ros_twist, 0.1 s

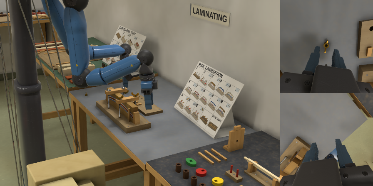R 336 -431 197, 8 -6 -99, -60 -80 1, 44. L 526 204 59, 0 0 -100, -34 -94 0, 32. Base. Camera -539 -1961 935, 44 82 -36, 88 -47 1

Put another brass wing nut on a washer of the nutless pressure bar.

right_twist: {linear: {x: 0.000, y: 0.000, z: 0.000}, angular: {x: 0.00, y: 0.00, z: 0.00}}
right_gripper: {position: 0.044}
left_twist: {linear: {x: 0.000, y: 0.000, z: -0.031}, angular: {x: 0.00, y: 0.00, z: 0.00}}
left_gripper: {position: 0.032}
cmd_vel: {linear: {x: 0.000, y: 0.000}, angular: {z: 0.00}}
